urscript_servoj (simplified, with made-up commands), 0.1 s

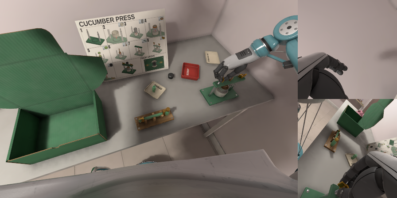R joints 36 55 -15 89 95 -95 -69, 438 -363 149, 1 0 -100, 10 99 0, 6, tips 15 36 124, 21 56 125, 4 59 125. L joints 111 12 -45 78 47 -94 35, 580 61 601, 42 -11 -90, -87 22 -44, 96, tips 15 12 123, 21 -106 124, 4 -106 125. Torso joints 339. Base. Camera 125 -8 560, 52 -6 -85, -12 -99 0
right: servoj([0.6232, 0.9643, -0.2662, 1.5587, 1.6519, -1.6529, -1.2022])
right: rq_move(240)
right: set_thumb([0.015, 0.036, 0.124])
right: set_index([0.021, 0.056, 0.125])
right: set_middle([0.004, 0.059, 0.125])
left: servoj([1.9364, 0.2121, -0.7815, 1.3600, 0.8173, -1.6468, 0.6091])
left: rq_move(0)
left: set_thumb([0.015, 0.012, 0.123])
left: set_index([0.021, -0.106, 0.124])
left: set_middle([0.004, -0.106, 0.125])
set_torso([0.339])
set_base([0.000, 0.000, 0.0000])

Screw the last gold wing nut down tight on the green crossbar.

right: servoj([0.5936, 0.9646, -0.2466, 1.5513, 1.6692, -1.6377, -1.2493])
right: rq_move(255)
right: set_thumb([0.015, 0.052, 0.118])
right: set_index([0.020, 0.048, 0.122])
right: set_middle([0.005, 0.051, 0.121])
set_base([0.000, 0.000, 0.0004])
